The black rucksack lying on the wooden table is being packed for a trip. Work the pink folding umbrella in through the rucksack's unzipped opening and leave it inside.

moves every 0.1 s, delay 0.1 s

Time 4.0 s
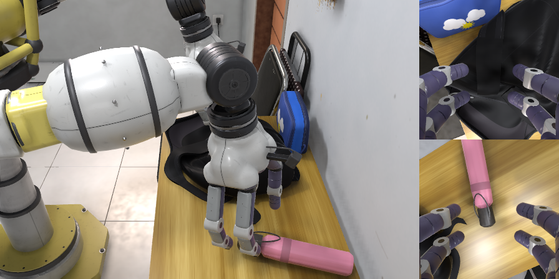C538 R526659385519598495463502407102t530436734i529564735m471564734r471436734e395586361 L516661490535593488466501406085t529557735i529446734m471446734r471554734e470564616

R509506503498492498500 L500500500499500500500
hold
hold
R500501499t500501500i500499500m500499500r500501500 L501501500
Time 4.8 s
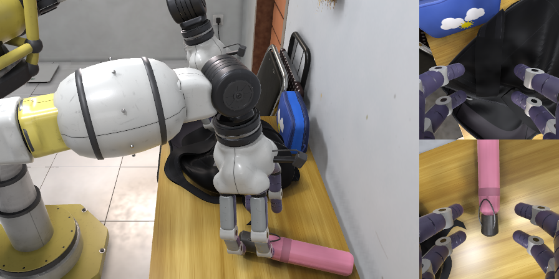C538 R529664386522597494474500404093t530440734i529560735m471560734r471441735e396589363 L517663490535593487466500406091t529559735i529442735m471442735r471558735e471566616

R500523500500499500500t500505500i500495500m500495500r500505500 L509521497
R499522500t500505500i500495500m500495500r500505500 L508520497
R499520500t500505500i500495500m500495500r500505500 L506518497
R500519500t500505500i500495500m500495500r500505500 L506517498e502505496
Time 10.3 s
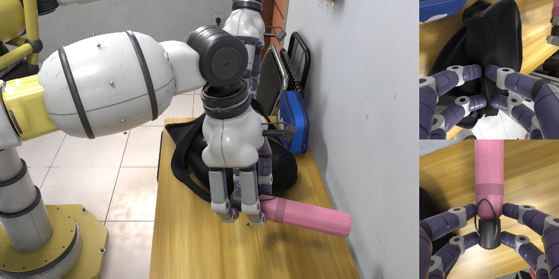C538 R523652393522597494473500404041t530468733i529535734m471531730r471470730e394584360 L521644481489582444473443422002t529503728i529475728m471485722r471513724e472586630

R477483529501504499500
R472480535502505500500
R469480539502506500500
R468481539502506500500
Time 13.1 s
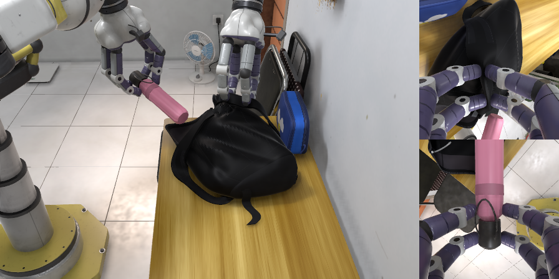C538 R450649515519598506426519435041t530468733i529535734m471531730r471470730e404567394 L521644481489582444473443422002t529503728i529475728m471485722r471513724e472586630

R531512532503502498500
R531511523502501498500
R531512510500501498500
R531513498498500499500
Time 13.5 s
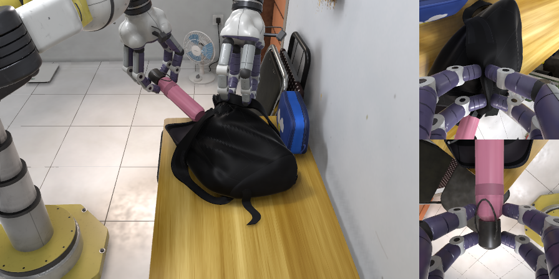C538 R463654527517598508425518437041t530468733i529535734m471531730r471470730e409573408 L521644481489582444473443422002t529503728i529475728m471485722r471513724e472586630

R530514486497500499500 L500500500499500500500
R530513476496500499500
R528514472495499499500
R526514472494499500500
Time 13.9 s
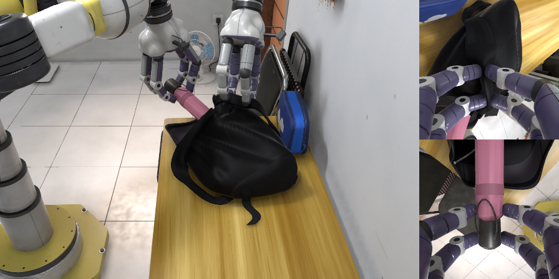C538 R476661520515599502425513436041t530468733i529535734m471531730r471470730e410578413 L521644481489582443473443423002t529503728i529475728m471485722r471513724e472587631

R524514475494500499500
R523514477494500498500
R520514478494500498500
R518514479494500498500
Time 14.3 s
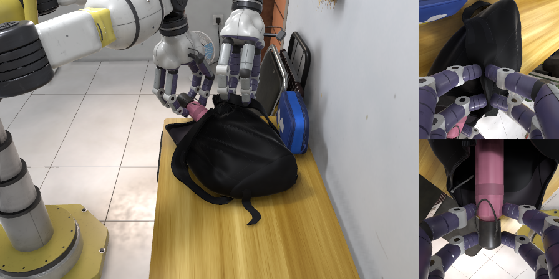C538 R486667510513599496425507434041t530468733i529535734m471531730r471470730e411581414 L521644481489582443473443422002t529503728i529475728m471485722r471513724e472586631

R517514481494500497500
R516513483494500497500
R513511485495500497500
R511508489496500498500
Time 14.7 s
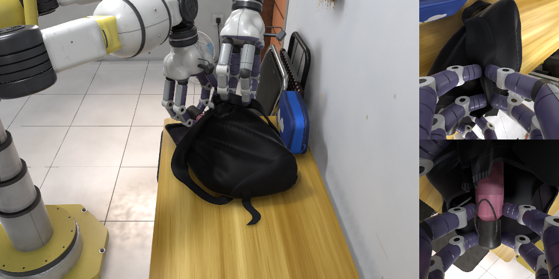C538 R493674502514598489425503434041t530468733i529535734m471531730r471470730e412583415 L521644481489582443473443422002t529503728i529475728m471485722r471513724e472586631

R507505492497500498500
R504503495497500498500t500532488i500455482m500470489r500529490
hold
R501499499
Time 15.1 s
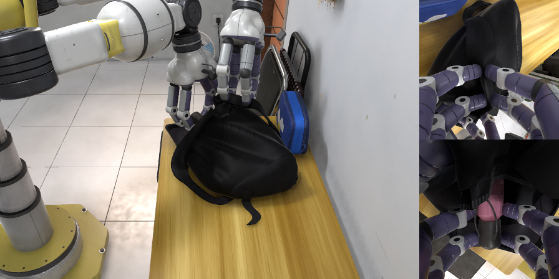C538 R495676498515598485425502434041t530468734i529535734m471531730r471471730e412584416 L521644481489582443473443423002t529503728i529475728m471485722r471513724e472587631

Ri500453481m500468489r500529489
hold
R500500500500500500500i500454481m500469488
Rt500522492i500466488m500479493r500519494
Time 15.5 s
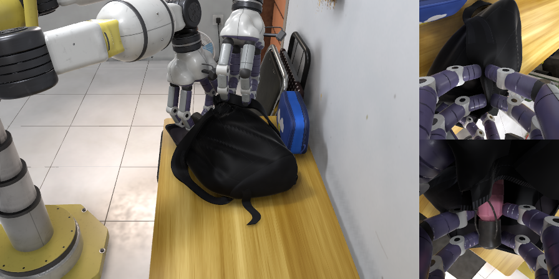C538 R496676498516598485425502434041t530468734i529535734m471531731r471471731e412584416 L521644481489582443473443423002t529503728i529475728m471485722r471513724e472587631

Rt500502498i500491497m500499500r500499501
Rt500488500i500509500m500513503r500485503
Rt500486500i500512500m500516503r500483503
Rt500487501i500513501m500515503r500485503
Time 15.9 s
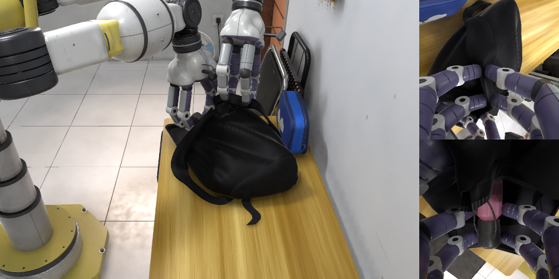C538 R496676498516598486425502434051t530461734i529538734m471537733r471462733e412584416 L521644481489582443473443423002t529503728i529475728m471485722r471513724e472587631

Rt500492501i500506500m500505501r500495501
Ri500501500r500499500
Rt500499500i500498500m500498500r500501500
Rt500506499i500492499m500492499r500507499
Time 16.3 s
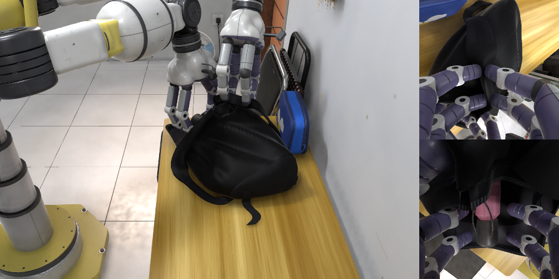C538 R496676498516598485425502434070t530451735i529547734m471546735r471454734e412584416 L521644481489582443473443423002t529503728i529475728m471485722r471513724e472587631

R500499500t500511498i500486497m500486497r500514497
Rt500513497i500484496m500484496r500517496
R500499501499500499500t500508499i500491498m500491498r500510498
R498499502499500497500t500492502i500513503m500513503r500488503
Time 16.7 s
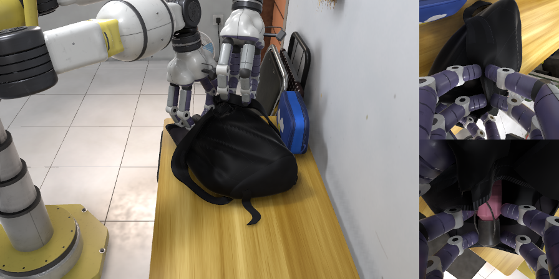C538 R496676498516598485425502434043t530463732i529533732m471533732r471466732e412584416 L521644481489582443473443423002t529503728i529475728m471485722r471513724e472587631

R495497504498500493500t500488503i500517503m500517503r500485503
R491496506497500489500i500514502
R489496508496500486500t500498500i500504500m500504500r500496500
R488495509496500485500t500501500i500499500m500499500r500501500
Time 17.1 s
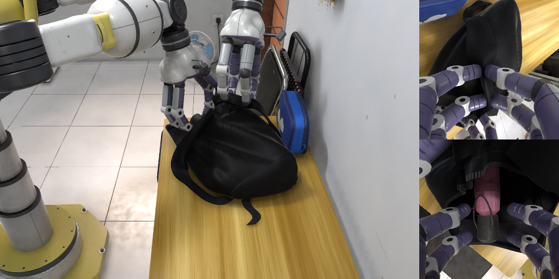C538 R494674500529594481426510434069t530453735i529548734m471548735r471453735e411580415 L521644481489582443473443423002t529503728i529475728m471485722r471513724e472587631

R487495509496500485500m500498500
R486495509496500484500m500498500
R487495510496500484500
R489496509496500486500
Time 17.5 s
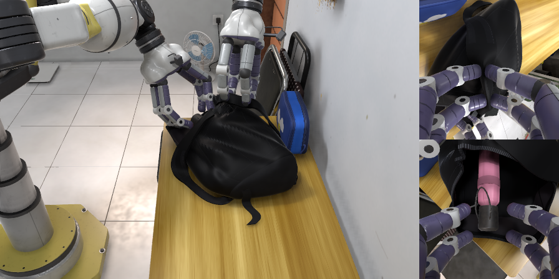C538 R489672504552582476430525433066t530454735i529546734m471546735r471454735e409571416 L520644481489582443473443423002t529503728i529475728m471485722r471513724e472587631

R491497507496500489500e500497514
R494498505497501493500e503508509
R496499503498501495500e504512506
hold
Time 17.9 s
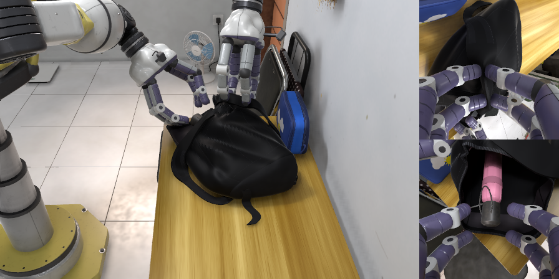C538 R486670506564572473434533432066t530454735i529546734m471546735r471454735e409569421 L521644481489582443473443423002t529503728i529475728m471485722r471513724e472587631

R499501501499500500500
hold
hold
Rt500507500i500494500m500494500r500506500
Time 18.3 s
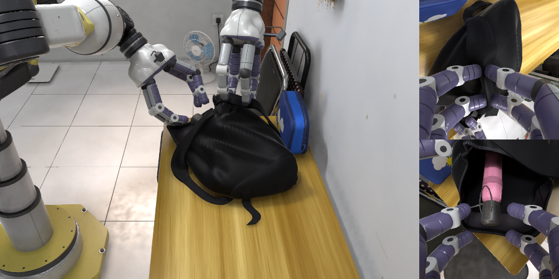C538 R486670507565571472435533432066t530454735i529546734m471546735r471454735e409571421 L521644481489582443473443422002t529503728i529475728m471485722r471513724e472586631

R501499500500500499500t500513500i500488500m500488500r500512500
R502499501t500513500i500488500m500488500r500512500
R503500502500500498500t500513500i500488500m500488500r500513500
R503500502t500513500i500488500m500488500r500513500e502507500
